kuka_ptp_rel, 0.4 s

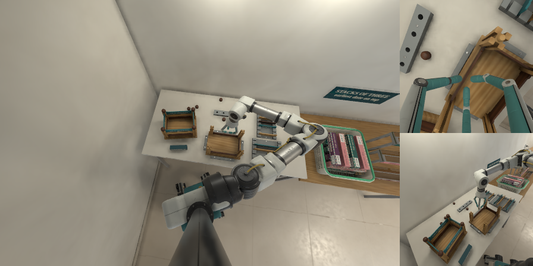R joints 68 83 -83 116 -101 76 62, 378 -366 118, 4 0 -100, -88 48 -3, 21, tips 0 -18 199, 14 9 199, -14 8 199. Torso joints 453. Base. Camera 33 -30 1134, 36 -13 -92, -34 -94 0

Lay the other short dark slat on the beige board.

PTP_REL {A1 -0.02, A2 7.90, A3 2.93, A4 -8.02, A5 5.85, A6 1.16, A7 -16.30}
GRIP(21.4)
